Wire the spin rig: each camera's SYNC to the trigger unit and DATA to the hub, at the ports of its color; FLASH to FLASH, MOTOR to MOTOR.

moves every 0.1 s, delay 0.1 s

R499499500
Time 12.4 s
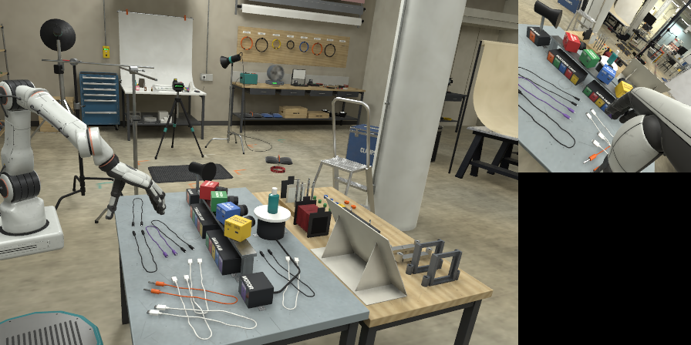C518 R405642558500600501585499553136t521485675i530648677m506649678r482650673l460647646e296556592

Ri499500500m500498500
Ri497500500m500473498r500485502l500497502
R500500501i494500500m501437479r501441491l502469509
Ri493500499m502422446r502416458l509424494
Rm503444439r503428424l511413455
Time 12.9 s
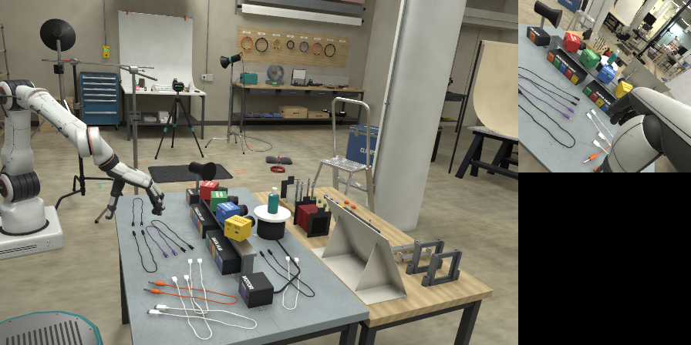C518 R405642558500600500585500553119t521485675i525648677m506601667r483609671l461627653e297556592

Rm502476456r501467433l506445432
Rr501494464l502484451
Rm500498491l501501481
Ri499501500m500500493r501500497l501501494
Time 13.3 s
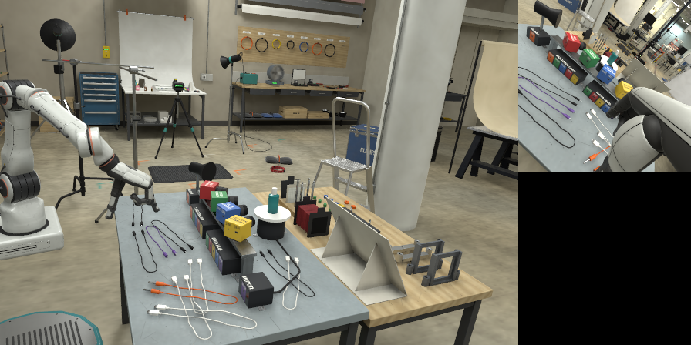C518 R405642558500600500585500553097t521484675i522643678m509562612r485557596l469555590e296556592

R503505498500497500500t500506501i499496500l501501494
R508514494500493500500t500511501i500490500l500501496
R515526489500489500500t500513501i500488500
R521535485500485500500t500513500i500489500
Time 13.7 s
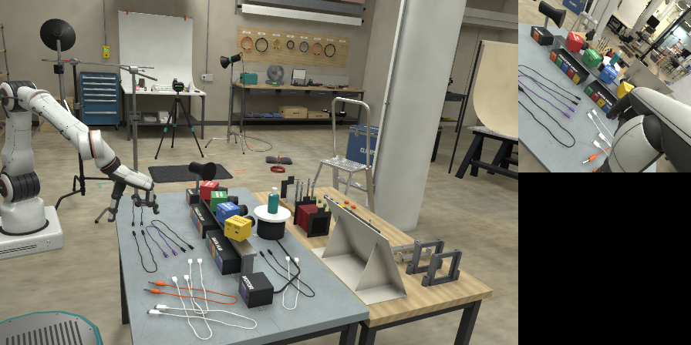C518 R408646556500600500581500559085t522493676i521635678m509562605r486557593l470555585e304558587

R524540483500482500500t500513500i500488500
R525541483500481500500t500513500i500488500
R525541483500481499500t500513500i500489500
R524540484500482499500t500512500i500488495
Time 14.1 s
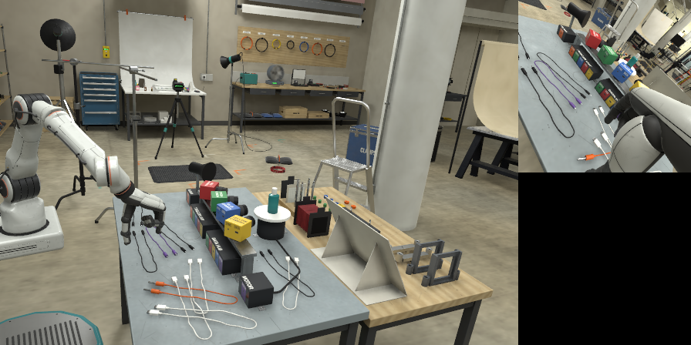C518 R418664548500600500562500579061t522509677i521620678m509562605r486557593l469555585e324570573

R523540484500482500500t500510499i500488489
R523540484500482500500t500509494i501488482
R523539484499483499500t500510486i502489483
R521535485499484499500t500509484i502490490
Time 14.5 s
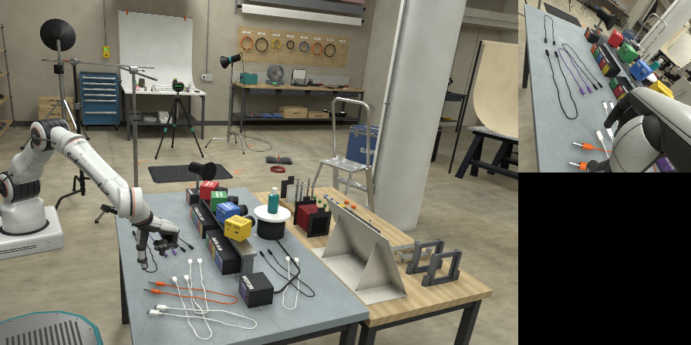C518 R429682540499600501537499593039t522523673i522603663m509562605r486557593l469555585e342591561

R519531487500485499500t500503491i502490496
R516526489500488499500t501505490i501494499
R512519492499492499500t502510494i501495500
R505507496t502511495i500497500
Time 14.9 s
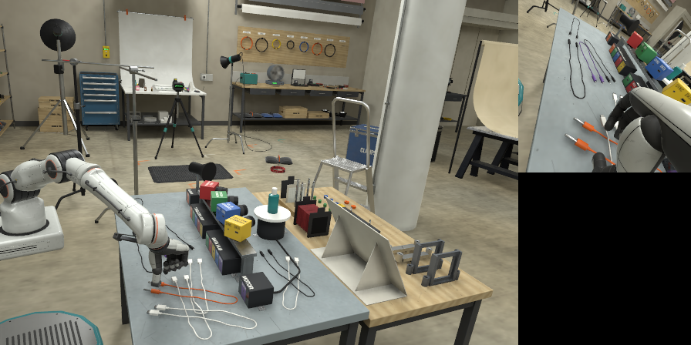C518 R437695535500600501517499599025t522531658i524593656m509562605r486557593l469555585e352612556

R501500499499499500500t501509499
R499498500t501505500
Rt500498499i501495499m500500499r500500499l501500499
Rt500497500i500499500m500500501r500500501l501500500
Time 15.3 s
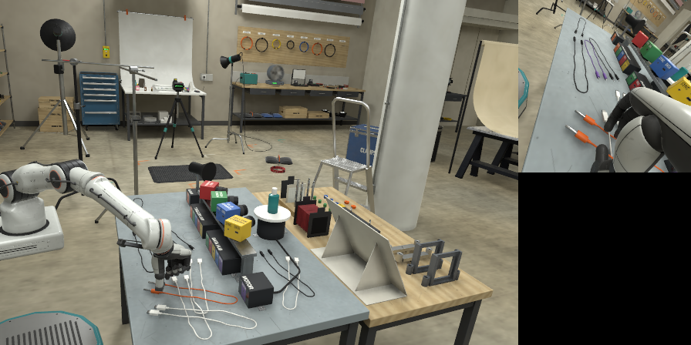C518 R438696534500600500515500599013t524542655i525591657m509562605r486557593l469555585e353614556

R495503501502500499500t500499500m500500501r500500501
R487511502506501499500t501509498i501494498m500500498r500501498l500500498
R483517501507501499500t501504500i500501500m500501500r500501500l500500499
R486519501506500499500
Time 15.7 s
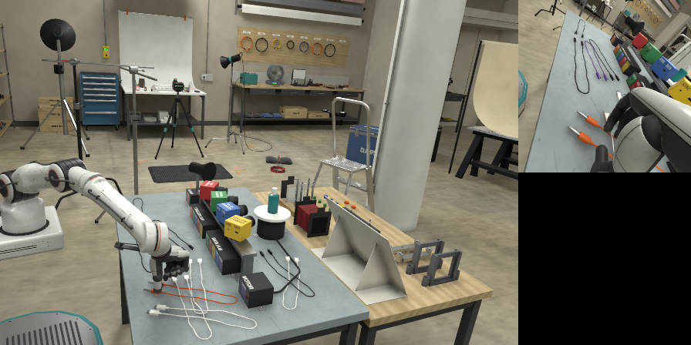C518 R434700535501600506516494599009t525544654i525587656m509561604r486557593l470556584e351612554

R491516500i499504501m500500502r500500502l500500501
R495512497500499500500
R497506494498498500500
R498502491497497500500l501500500
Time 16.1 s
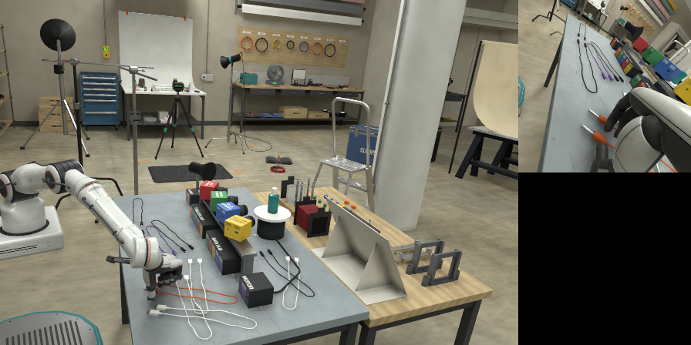C518 R431706534501600509514491599012t525543655i525590656m509562606r486557594l469555585e351615552

R499501492496497500500
R499502496496498500500
R499504500496499500500
R499505502496500500500
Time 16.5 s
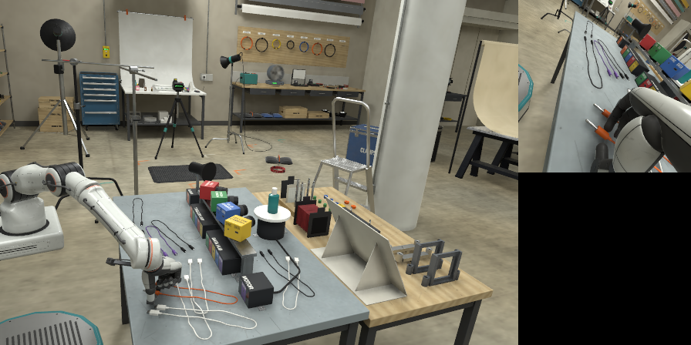C518 R431708531501600504511496599012t525543655i525591656m509562606r486557594l470555585e351615553

R499503503497501500500
R499503502
Rt499500500
hold
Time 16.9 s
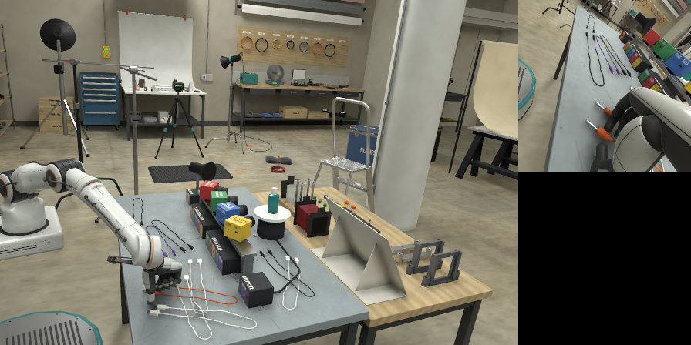C518 R431708531501600500512499599011t525543654i525590655m509562606r486557594l470555585e351613554

Ri499501502
R499502501i499502502
R499501501
R499500501
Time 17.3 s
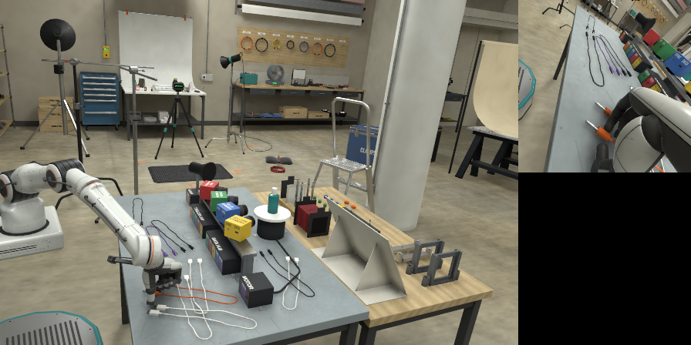C518 R431708531501600501512499599011t524543654i525589655m509561606r486557594l470555585e351613554

Ri499503502
Ri499503502
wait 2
Rt500505500i500496501
hold
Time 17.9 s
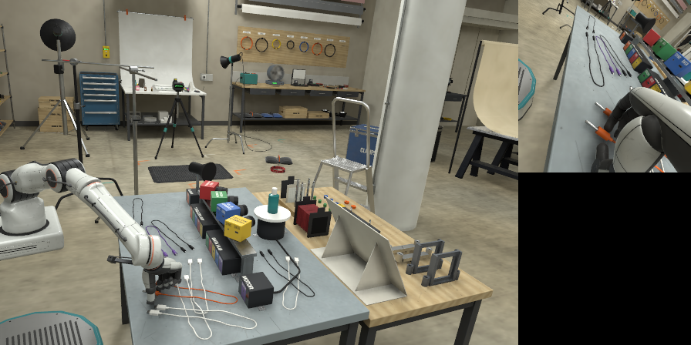C518 R431708531501600501512499599010t524544655i525589656m509561606r486557594l470555585e351613554

Ri500495500
Rt501503500i501495500
Rt500502500i500495500
Rt500502500i500496500
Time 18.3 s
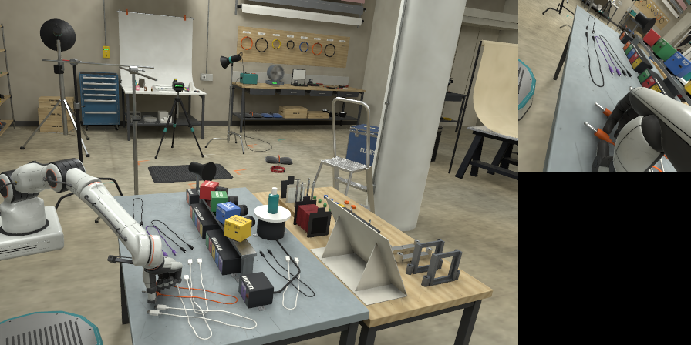C518 R431708532501600501512499599002t524549655i526584656m509561605r486557594l470555585e351613554

R499501500t500503500i500496501
Rt500499499i500499500
Rt500501498i500498499m500500497r500500497l500500498
Rt501502498m500499495r500500496l501500496
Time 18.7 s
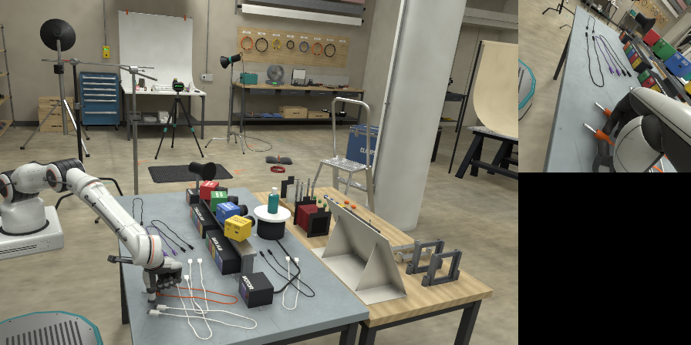C518 R431708532501600501512499599002t524549654i526582656m509561605r486557594l470555584e351613554

Rt501504499i501497499r500500496
Rm500500495r500500496l501501496
Rm500500495r500500496l501501496
Rr500500496
